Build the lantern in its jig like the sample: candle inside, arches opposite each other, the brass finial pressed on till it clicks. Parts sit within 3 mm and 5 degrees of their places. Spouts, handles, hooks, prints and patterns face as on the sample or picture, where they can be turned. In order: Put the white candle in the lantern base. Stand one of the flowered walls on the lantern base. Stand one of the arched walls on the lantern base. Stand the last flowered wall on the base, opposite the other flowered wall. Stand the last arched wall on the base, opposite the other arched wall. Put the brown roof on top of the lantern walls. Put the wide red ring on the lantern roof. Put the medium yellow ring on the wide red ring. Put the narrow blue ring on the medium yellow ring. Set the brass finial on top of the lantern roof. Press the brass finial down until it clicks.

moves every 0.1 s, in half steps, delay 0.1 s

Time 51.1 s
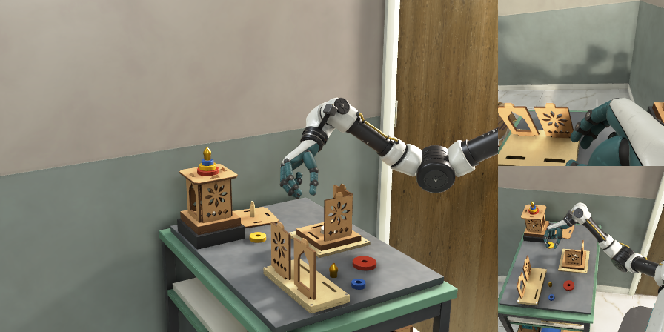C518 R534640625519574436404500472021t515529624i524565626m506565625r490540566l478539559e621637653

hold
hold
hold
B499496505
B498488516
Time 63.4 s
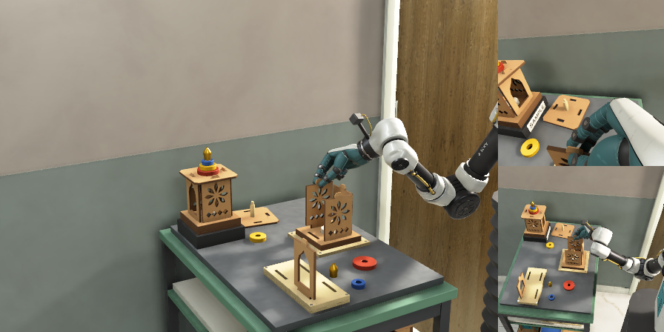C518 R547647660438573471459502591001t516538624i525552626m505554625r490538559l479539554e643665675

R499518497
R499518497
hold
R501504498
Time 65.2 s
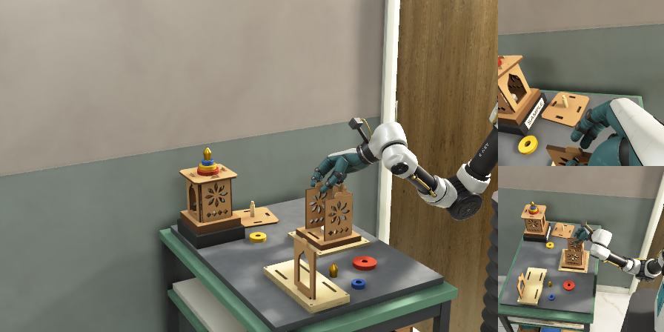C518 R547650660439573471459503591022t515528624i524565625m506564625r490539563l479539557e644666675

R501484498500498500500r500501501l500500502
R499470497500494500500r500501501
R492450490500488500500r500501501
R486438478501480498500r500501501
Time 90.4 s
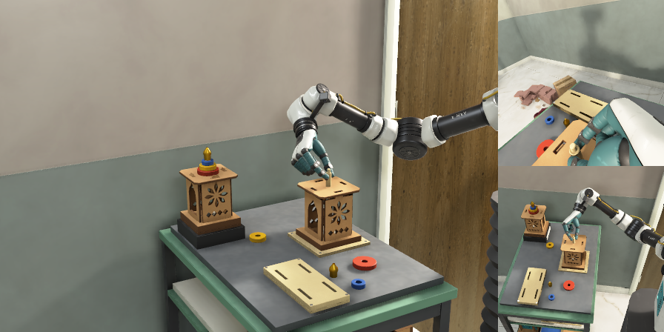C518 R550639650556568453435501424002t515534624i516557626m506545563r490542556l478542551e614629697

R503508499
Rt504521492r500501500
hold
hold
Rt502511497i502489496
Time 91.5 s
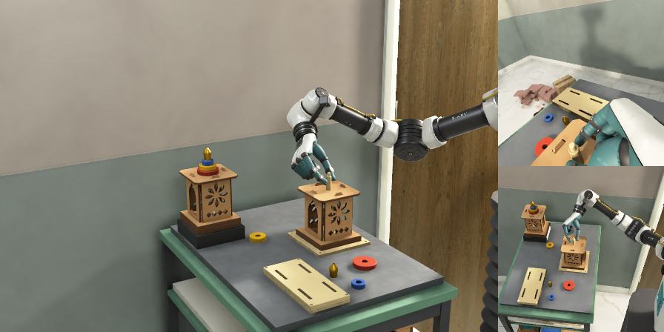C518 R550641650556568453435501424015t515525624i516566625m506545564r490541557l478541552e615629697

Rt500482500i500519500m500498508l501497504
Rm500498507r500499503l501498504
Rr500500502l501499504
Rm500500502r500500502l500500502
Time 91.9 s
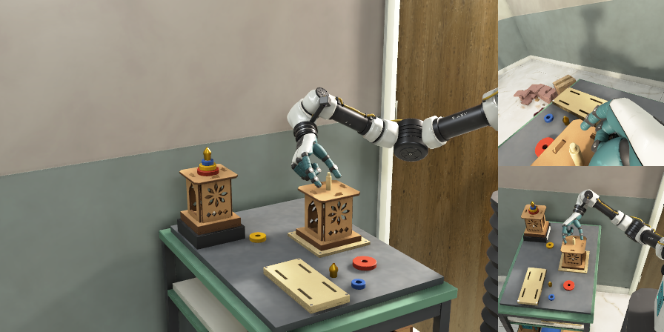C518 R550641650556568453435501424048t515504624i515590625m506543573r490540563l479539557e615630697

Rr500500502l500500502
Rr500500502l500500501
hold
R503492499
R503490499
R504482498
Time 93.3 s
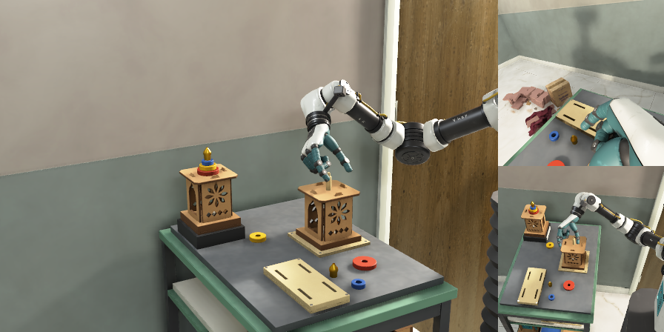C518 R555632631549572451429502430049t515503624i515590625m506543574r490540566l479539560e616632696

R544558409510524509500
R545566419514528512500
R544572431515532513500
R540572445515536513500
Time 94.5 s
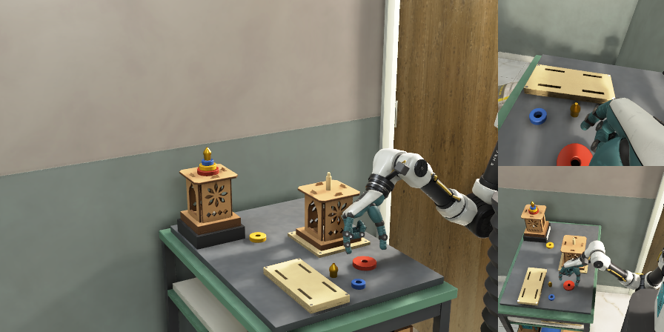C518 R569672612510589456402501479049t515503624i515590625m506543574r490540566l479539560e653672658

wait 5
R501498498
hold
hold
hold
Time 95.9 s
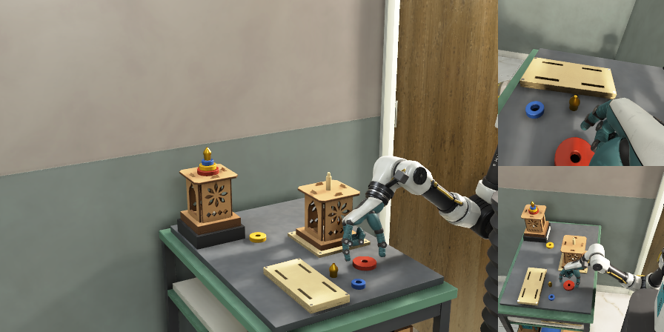C518 R569677612509590457402500479049t515503624i515590625m506543574r490540566l479539560e656672657

R503514499
hold
R501500498
hold
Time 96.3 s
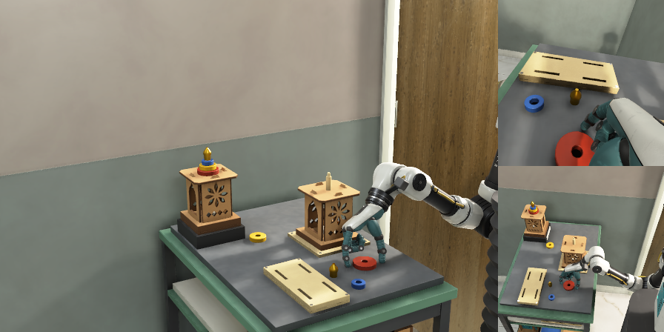C518 R569681612509590457402500479049t516503624i515590625m506543574r490540566l479539560e658673657

hold
Rt500505500i500495500
hold
Rt499505500i499495500
Rt499505500i499495500
Ri500495500
Rt499504500i500495500
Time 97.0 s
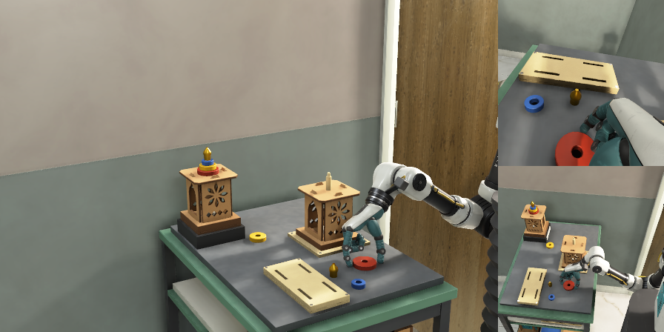C518 R569680612509590457402500479041t516508624i515585625m506543574r490540566l479539560e658673657

Rt499504500i500495500
Ri500495500
Rt499504500i500495500
Rt499501500i500498500
Rt500507500i501494500m500500499r500501499l500500499
Rt500512499i501489499m500500497r500500497l501500497
Rt500514499i501487499
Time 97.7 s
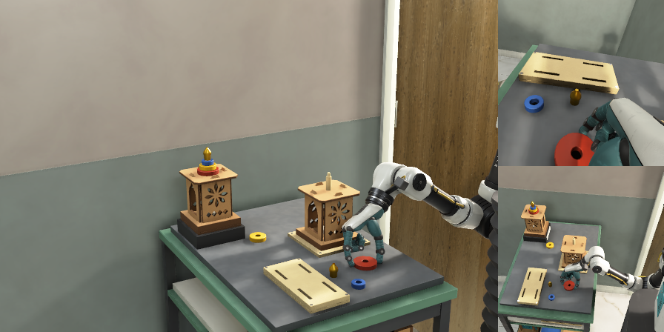C518 R569680612509590457402500479036t516510625i515580626m506543573r490540565l479539559e658673657

Rt500514499i501486498m500500497r500500497l501500497
Rt500514499m500500497r500500497l500500497
Rm500500497
Rm500500497r500500497l500501498
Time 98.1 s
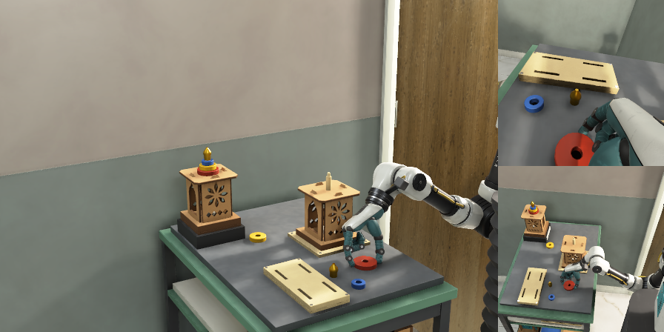C518 R569680612509590457402500479035t516511625i516579625m506543569r491540561l479539555e658673657

R501498498
R502486497502498501500m500500497r499501497l500501498
R503472495
R505448489500494500500
R505428482500490500500m500501498r500501499l500501499
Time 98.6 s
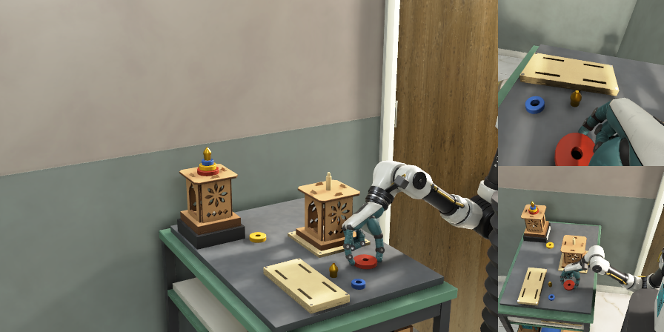C518 R569679611509590458402500479035t515511625i516579625m506543565r490541558l479540552e657673657

R500408483500478500500
R491398489500470500500
R478396507500464500500m500501499r500501499l500501499
R471400521500460500500
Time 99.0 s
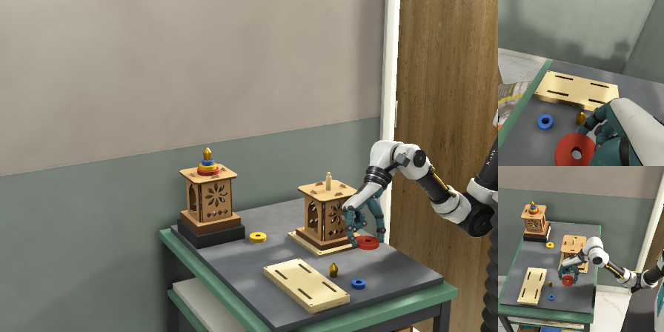C518 R569663609514590459406500467035t515511625i515579625m506544563r490541557l478541552e645669657

R465406537501460498500
R464408546498460499500
R462412556498462499500
R462418564498462499500
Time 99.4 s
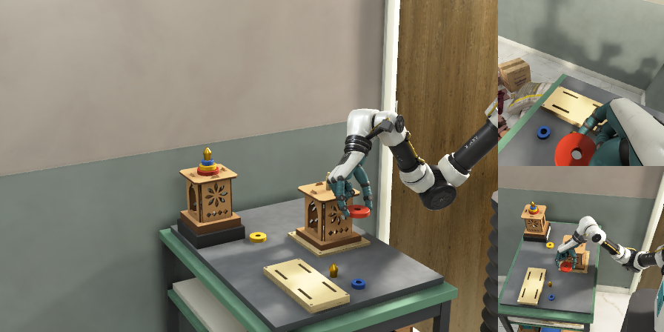C518 R563646615525590465417501444036t515511625i515579625m506545563r490542556l478542551e624654675

R460424574500464500500
R461434582500466500500
R465450592499470502500t502515498r500501500
R468468594498474499500
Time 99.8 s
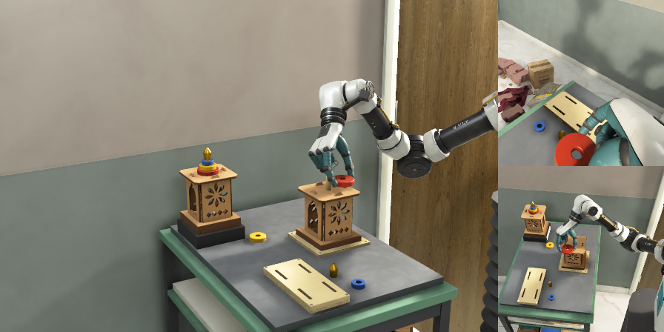C518 R556632629533590472433501425036t515511625i515579625m506545562r490542556l478542551e613637688

R477490584498480499500
R486508563500486500500
R496516538
R500514517
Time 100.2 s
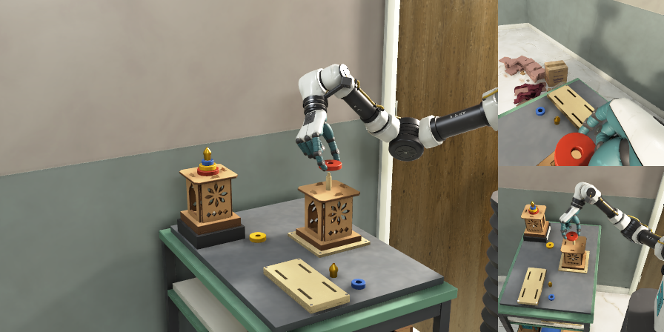C518 R551629646537590476445500417036t516512624i515579625m506545562r490543556l478542551e611627694

R502506504
R501500498500498500500
R502498497
hold
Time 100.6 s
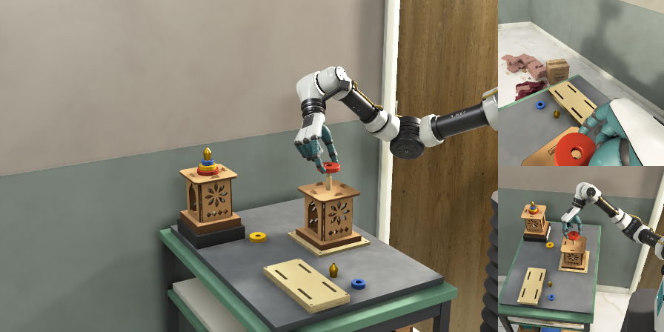C518 R550631649537590477446501416036t516512624i515579625m506545562r490543556l478542551e612627695

hold
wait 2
R504496501
hold
hold
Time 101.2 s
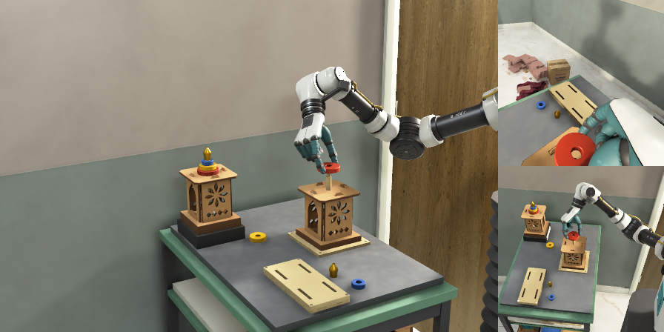C518 R550631648537590477446501416036t516512624i515579625m506545562r490543556l478542551e612627695

R504496498t500514499
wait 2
R503500499
R503504499
R502514501
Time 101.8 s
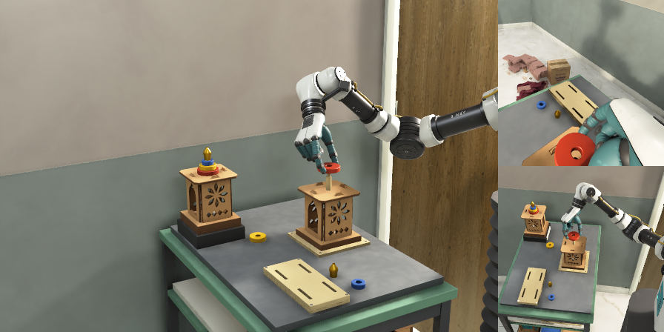C518 R550632648537590477446501416036t516511624i515579625m506545562r490543556l478542551e612627695

R503522499
R503528499
R503528499
R503528499
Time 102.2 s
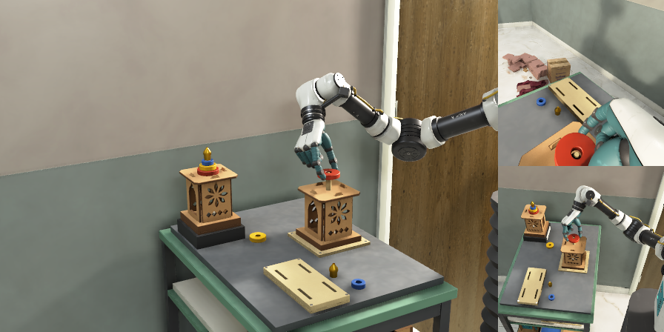C518 R550637649537590477446501416036t516511624i515579625m506545562r490543556l478542551e613629695

R503528499
R504528498
R503526499
R503518499
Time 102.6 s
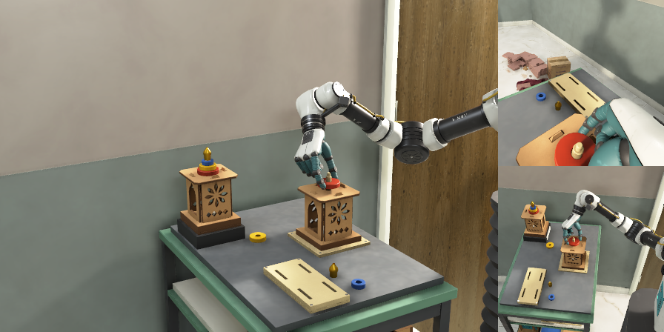C518 R551643649538590477446501416036t516511624i515579625m506545562r490543556l478542551e615631696

R503510499
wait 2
Rt500511499i500490499
Rt500504500i500497500
Rt500499500i500501500
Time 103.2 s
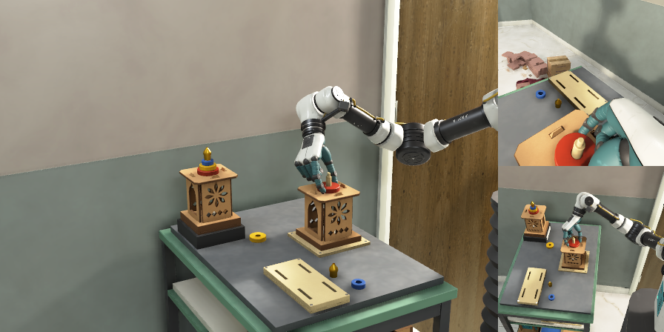C518 R551645649537590477446500416037t516511624i515579625m506545562r490543556l478542551e616632696

Rt500497500i500503500
Rt500495500i500505500
Rt500491500i500511500m500499505r500500503l501498502
Rt500493500i500512500m500498507r500499504l500499503
Rt499498500i499511499m500498507r500498507l501498506
Rm500500506l500499503
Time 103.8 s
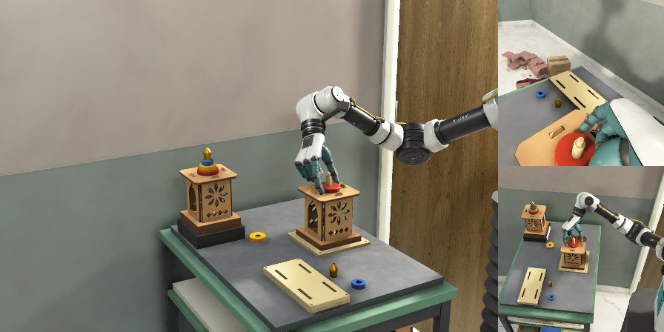C518 R550645649537590477446500416050t516502625i515590626m506544567r490542559l478541553e616632696

R504494498t499502500i500499500m500500505r500499505l501499505
Rt500511500i501488501m500501501r500500502l500500502
R503492499t500518500i501479501m500500497r500500498l500500499
R503488499t500498500i499500500m500500501r500500501l500500501
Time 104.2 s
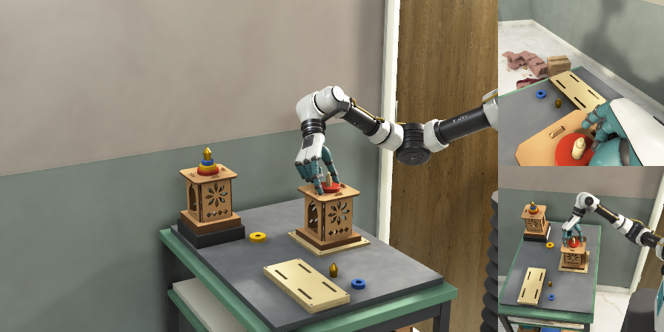C518 R551645649538590477446501416047t515505625i515590625m506543573r490541565l479539558e616632696

R501476498500502500500i499508500
R499464497500506500500t500490499i500510499
R492444497500514500500t500496499i500503499
R484430499498522499500t500499500
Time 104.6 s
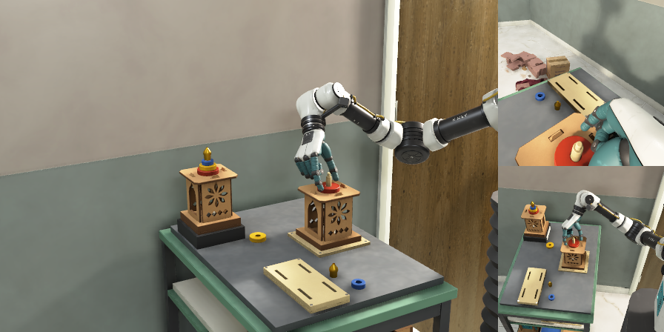C518 R550641649537590476445501416048t515504625i515590626m506543574r490541566l479539559e615631696

R472430498497532498500t500501500i500499500
R465444498498538496500
R462460496498542496500
R463470494495544497500
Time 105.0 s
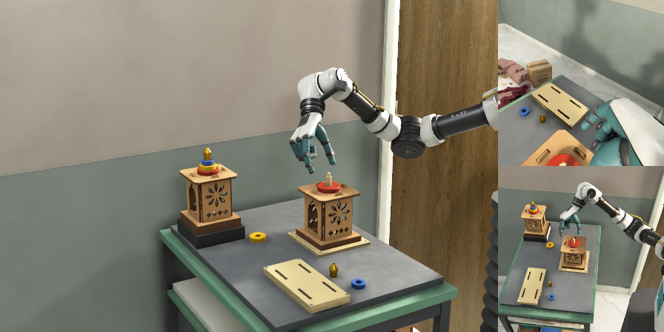C518 R545630648533589468430501428049t515503624i515590625m506543574r490541566l479539559e613627696

R466480494494544498500
R469482496496544499500
R471486497497544498500
R472486495497544498500
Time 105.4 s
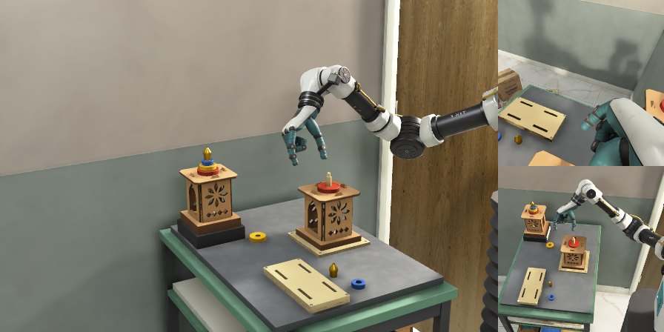C518 R537626647524587457413500451048t515503624i515590625m506543574r490541566l479539559e613628696

R473488494496544499500
R473490494496542499500
R476492493494542501500
R477492494496542499500
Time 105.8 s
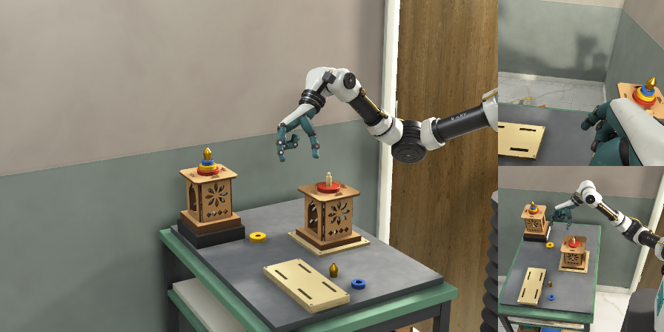C518 R531624647511585449402500479048t515503624i515590625m506543574r490541566l479539559e613630693

R479492495497544501500
R477492494496544499500
R478494493496544502500
R480494494496544502500
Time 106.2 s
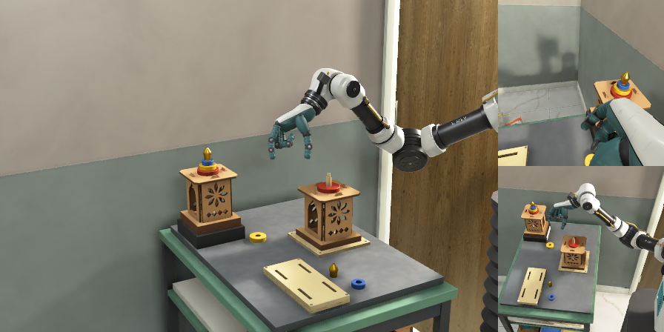C518 R525623646496584445400501507048t515503624i515590625m506543574r490541566l479539559e612635687

R480494494496544502500
R480494494496542502500
R480496494496542502500
R482498495496544502500
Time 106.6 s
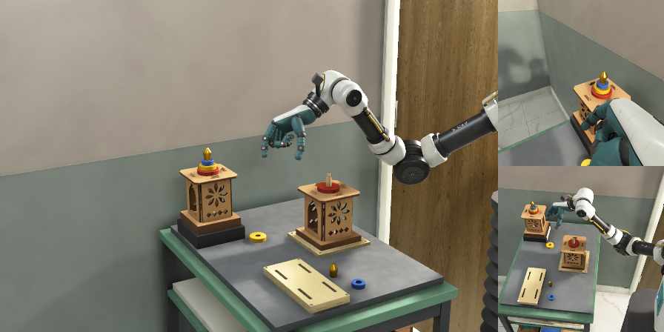C518 R520622645479582446407500536048t515503624i515590625m506543574r490541566l479539559e610640676

R483498493496544502500
R483498493498544503500
R483500493498544503500
R482502495498544503500
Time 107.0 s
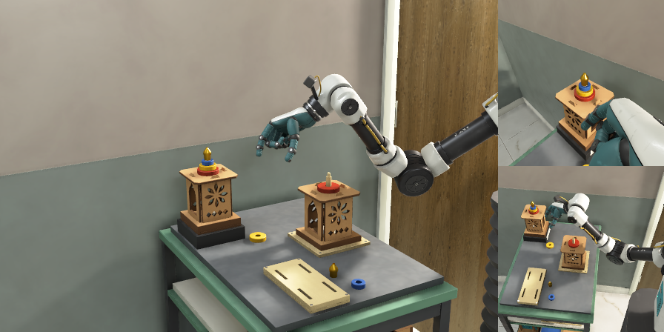C518 R515622644464580452421500561048t515503624i515590625m506543574r490541566l479539559e608643661

R482502495498544503500
R483504496499544504500
R484506494499542504500
R484508494499544504500
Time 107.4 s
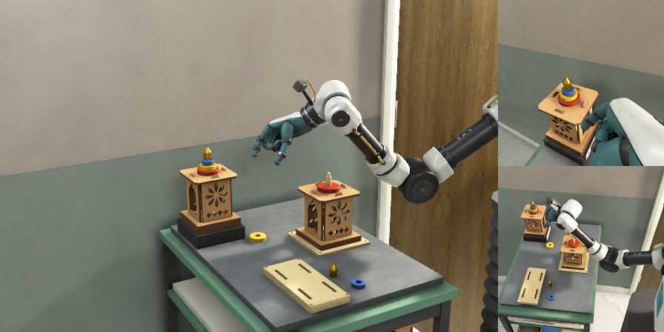C518 R511624644450578464442500581048t515503624i515590625m506543574r490541566l479539559e607643648

R485510497499544504500
R485514497499544504500
R487518498499542504500
R487522498499544504500
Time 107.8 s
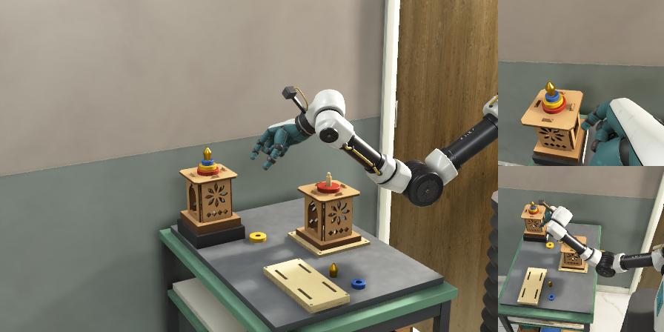C518 R507626644439577479467499594048t515503624i515590625m506543574r490541566l479539559e607641638

R489530502499544504500
R491538503499544504500
R494556508499542504500
R498570513499542504500
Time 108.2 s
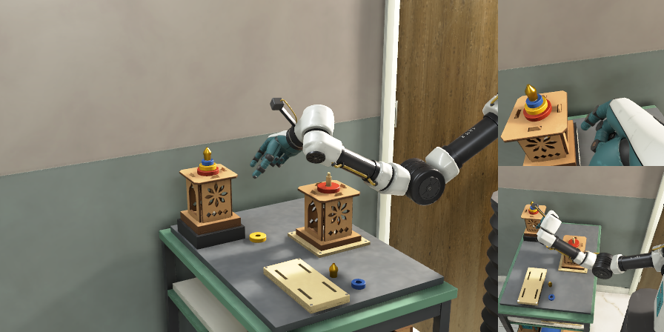C518 R504632645434575498496499600048t515503624i515590625m506543574r490541566l479539559e606637632

R505594518501538503500
R510608521501534503500
R514618519501524503500
R516616516499518502500
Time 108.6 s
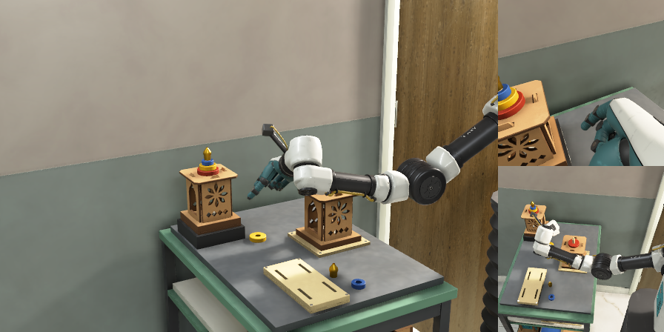C518 R504650649434574515521499598048t515503624i515590625m506543574r490541566l479539559e606637630

R514600512500510500500
R510578507500506500500
R506548502500504500500
R504526501
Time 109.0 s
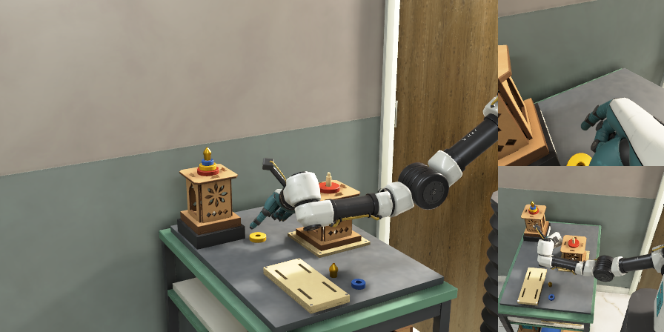C518 R506670652435573521530499595048t515503624i515590625m506543574r490541566l479539559e608640631

R503508499
hold
hold
hold
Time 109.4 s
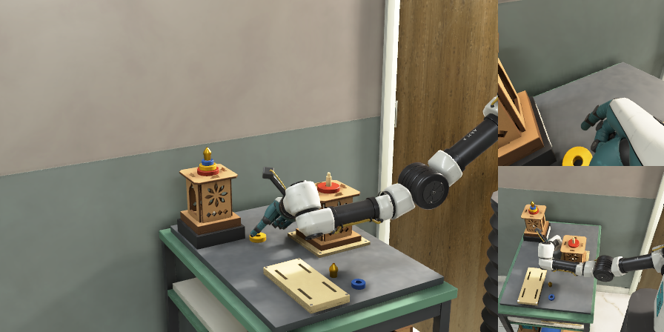C518 R506674652435573521531500595048t515503624i515590625m506543574r490541566l479539559e608640631

hold
R502504497t500506500i500494500
R502514497
R502524497t500502500i500499500
R501526498t500509500i501491500m500500499r500500499
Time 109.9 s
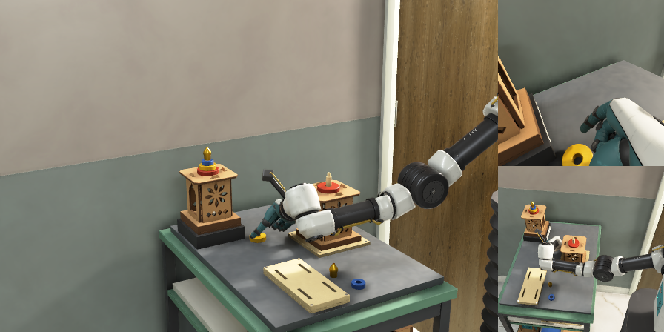C518 R506676652435573521531500595041t515508624i515585625m506543574r490541566l479539559e608640631

R503520499t500501500i500499500m500500501r500499500
R503512499t500508500i500491500m500500499r500500499
Rt500498500i500503500m500500501r500500501
Ri500503500
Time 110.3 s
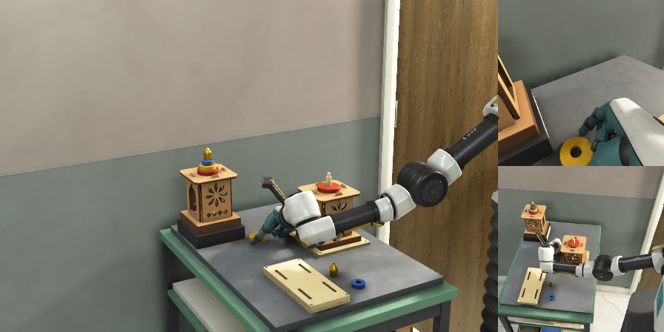C518 R506681652435573521531500595033t515514624i515579625m506543574r490540565l479539559e607639631

Rt500496500
Rt499497500
hold
Rt499505500i500495500
hold
Ri500495500
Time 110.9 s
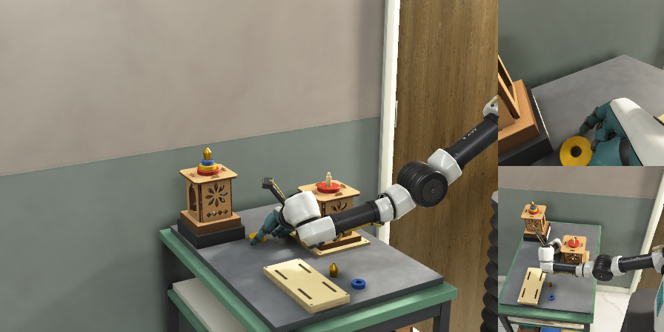C518 R506681652435573521531500595037t516510624i515582625m506543575r490540566l479539559e607639631

Rt500504500i500495500
Rt500504500i500495500
Rt499504500i500495500
Rt499504500i500495500
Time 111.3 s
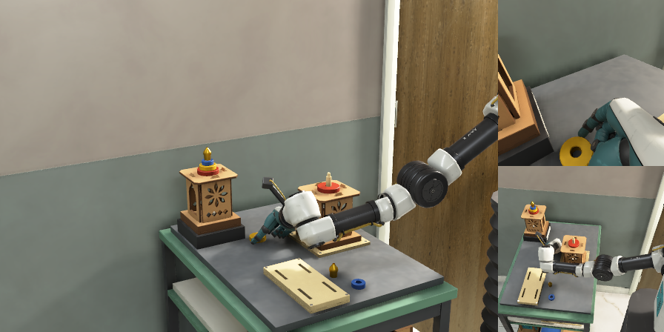C518 R506681652435573521531500595028t516516624i515575625m506543575r490540566l479539559e607639631

Rt499502500i500498500
Rt500507499i501494499m500500498r500500499l500500499
Rt500512498i501489498m500500497r500500497l500500497
Rt500513497i501488497m500500497l501500497
Rt500508499i501492499m500500497r500500497
Rt499504499i500495499m500500497r500500497l501501498
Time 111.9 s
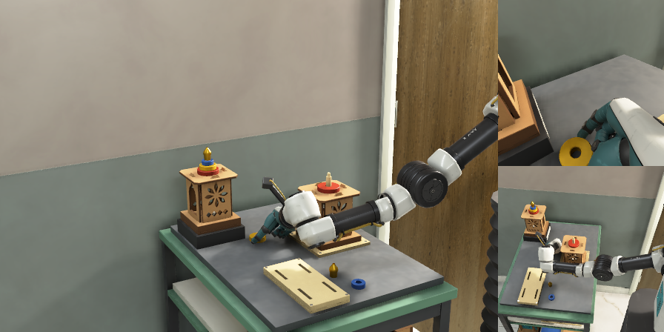C518 R506681652435573521531500595025t516518624i515573625m506543572r490540563l479539556e607639631

Rt499505499m500500497l500500498
Rm500500497r500500497l500500498
R504494498t500507500i501493499m500500497l500501498
R502484497499496502500t500509499i501492498m500500497r499501497l500501498
R501468491499492502500t500510499i501491498m500500497l500501498
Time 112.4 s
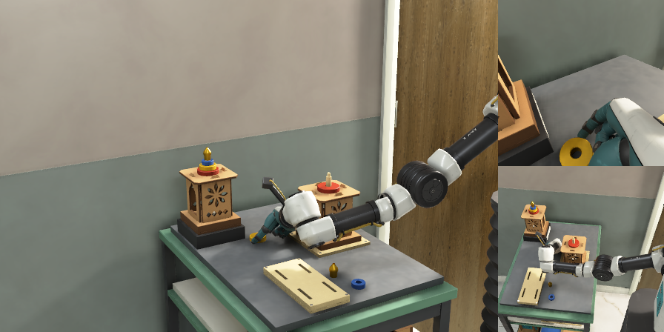C518 R506681652435573521531500595026t515517624i515573625m506543567r491540559l479540553e607639631

R496448478500486500500t501511498i501489498m500501498r500501498
R492432466500480500500t501513498i501488498m500501498r500501498l500501499
R492426454500470500500
R495428453500464500500t501512498i502488498m500501499r500501499
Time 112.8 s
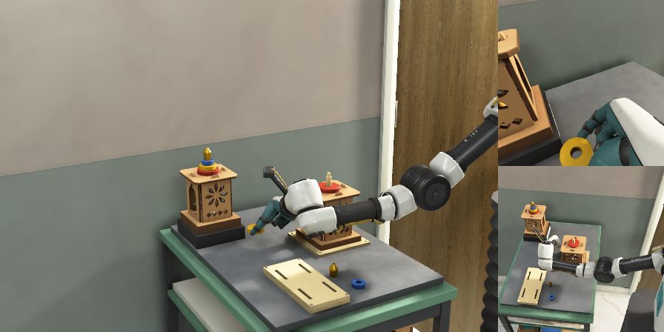C518 R504671647433573514521500598026t515518624i515573625m506544564r490542557l478542551e609641630

R500436457501458498500r500501499
R505444467501458498500t501508499i501492499
R510454475502456501500t501509499i501491499
R512458482502458501500t501510499i501489498
